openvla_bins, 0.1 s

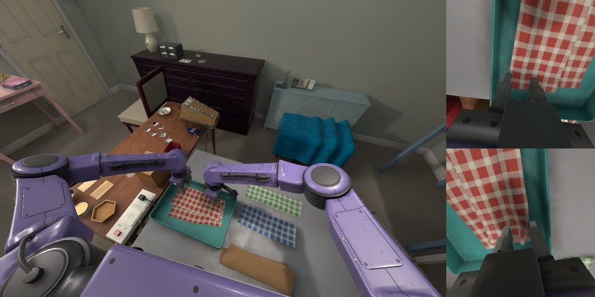R -35 233 700, -1 69 72, 36 -67 65, 32. L -191 190 738, -1 69 73, -35 68 -65, 31. Base. Camera 728, 0 -66 -75

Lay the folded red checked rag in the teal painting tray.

128 128 125 129 129 127 85 127 128 125 130 129 127 93 128 128 128
